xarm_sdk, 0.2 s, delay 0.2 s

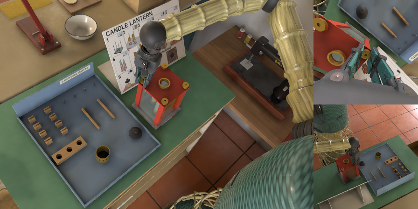R 654 -160 214, 0 0 -100, 98 18 0, 21. Base. Camera 356 394 1056, 19 -50 -85, -79 -59 17
arm.set_servo_cartesian([654.1, -159.6, 214.3, 179.8, 0.1, 100.2])
arm.set_gripper_position(162)
base.move(0.0, 0.0, 0.0)

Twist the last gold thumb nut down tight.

arm.set_servo_cartesian([657.1, -158.4, 215.1, 179.7, -0.5, 52.8])
arm.set_gripper_position(132)
